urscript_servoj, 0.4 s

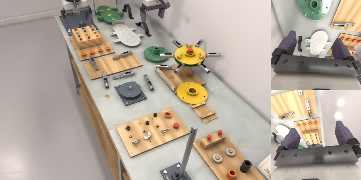R joints 58 37 -62 92 65 -98 47, 556 -217 284, 0 0 -100, 0 -100 0, 94. L joints 30 13 -25 93 25 -115 28, 527 171 219, 0 0 -100, 0 -100 0, 94. Torso joints 506. Base. Camera 1512 -400 756, -66 32 -68, 43 90 0
servoj([1.0082, 0.6419, -1.0810, 1.6090, 1.1298, -1.7036, 0.8266]) # right
rq_move(0) # right
servoj([0.5273, 0.2187, -0.4342, 1.6274, 0.4354, -2.0097, 0.4855]) # left
rq_move(0) # left
set_torso([0.506])
set_base([0.000, 0.000, 0.0000])

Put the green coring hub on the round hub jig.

servoj([0.5233, 0.2141, -0.4413, 1.5319, 0.4159, -1.9183, 0.4674]) # left
rq_move(109) # left
